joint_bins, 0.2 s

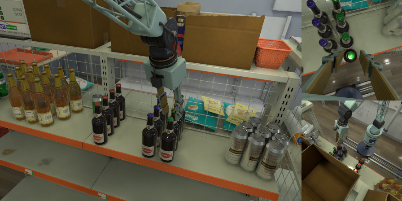R joints 48 15 104 -3 42 8, 527 -564 1225, 19 -26 -95, -81 -59 0, 52. Torso joints 91. Base. Camera -146 -315 1668, 85 -20 -49, -21 -98 4

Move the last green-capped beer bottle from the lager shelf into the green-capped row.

127 121 123 131 141 122 75 128 128 128 128
